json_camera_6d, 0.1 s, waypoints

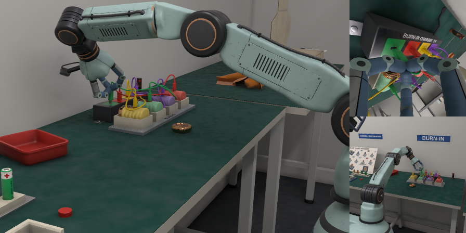R -181 -79 1413, 28 57 77, 37 -80 47, 2, tips 0 -12 131, 7 1 134, -8 1 134. Base. Camera 381, 3 -97 -26
{"arm": {"position": [-0.181, -0.079, 1.413], "rotation": [-0.884, -0.151, 0.442, 0.370, -0.804, 0.465], "gripper": 0.002, "thumb": [0.000, -0.012, 0.131], "index": [0.007, 0.001, 0.134], "middle": [-0.008, 0.001, 0.134]}, "base": [0.000, 0.000, 0.000]}

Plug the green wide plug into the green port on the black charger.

{"arm": {"position": [-0.182, -0.074, 1.414], "rotation": [-0.887, -0.149, 0.438, 0.366, -0.805, 0.467], "gripper": 0.000, "thumb": [0.000, -0.012, 0.131], "index": [-0.002, -0.001, 0.129], "middle": [-0.001, 0.000, 0.129]}, "base": [0.000, 0.000, 0.000]}
